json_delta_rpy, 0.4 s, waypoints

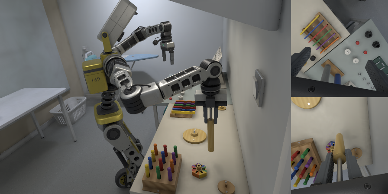R 323 -576 218, 0 -2 -100, 81 -59 1, 24. L 403 -10 338, 0 0 -100, 0 100 0, 110. Base. Camera -61 -1116 628, 22 89 -40, 94 -30 -13

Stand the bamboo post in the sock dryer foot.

{"right": {"position": {"x": 25.7, "y": 143.1, "z": -4.9}, "rotation": {"roll": 0.7, "pitch": 0.1, "yaw": 0.1}, "grip": 0.00}, "left": {"position": {"x": 0.1, "y": 0.1, "z": -0.1}}}
